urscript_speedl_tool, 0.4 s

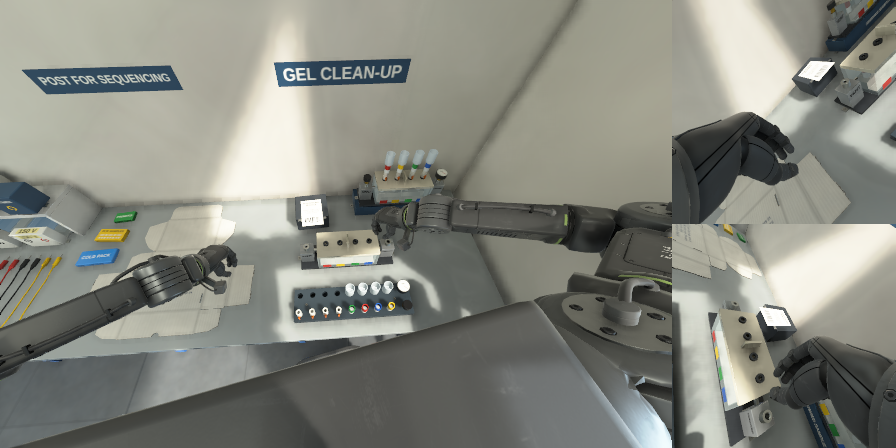R 132 551 337, 0 100 0, -67 0 75, 12, tips 12 27 105, 20 51 106, 5 51 105, -8 34 55, -19 34 49. L -278 552 230, 0 100 0, -6 0 -100, 12, tips 12 -27 105, 20 -52 105, 6 -51 105, -8 -34 55, -18 -33 50. Base. Head -14 56. Camera 1532, 0 83 56, 100 0 0

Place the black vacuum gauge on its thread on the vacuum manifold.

speedl(in_tool([-0.005, -0.001, 0.002, 0.00, 0.00, 0.00]), a=5) # right
rq_move(220) # right
set_thumb([0.000, 0.000, 0.000]) # right
set_index([0.000, 0.000, 0.000]) # right
set_middle([0.000, 0.000, 0.000]) # right
set_ring([0.000, 0.000, 0.000]) # right
set_little([0.000, 0.000, 0.000]) # right
speedl(in_tool([0.005, -0.003, -0.001, 0.00, -0.01, 0.00]), a=5) # left
rq_move(215) # left
set_thumb([0.000, 0.000, 0.000]) # left
set_index([0.000, 0.000, 0.000]) # left
set_middle([0.000, 0.000, 0.000]) # left
set_ring([0.000, 0.000, 0.000]) # left
set_little([0.000, 0.000, 0.000]) # left
set_base([-0.008, 0.029, -0.087])
set_head([0.00, 0.00])
